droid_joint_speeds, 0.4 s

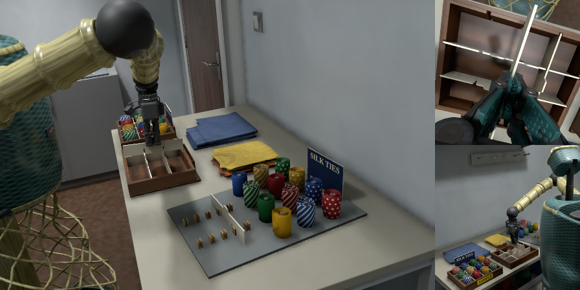R joints 113 13 69 122 106 66 -93, 479 131 126, -6 -2 -100, -24 97 -1, 2. Torso joints 636. Base. Camera 721 -1089 630, -1 91 -41, 100 -3 -9

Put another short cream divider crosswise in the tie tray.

[-0.04, -0.04, -0.01, -0.02, -0.02, -0.01, -0.04, 1.00, 0.000, 0.000, 0.000, 0.000]
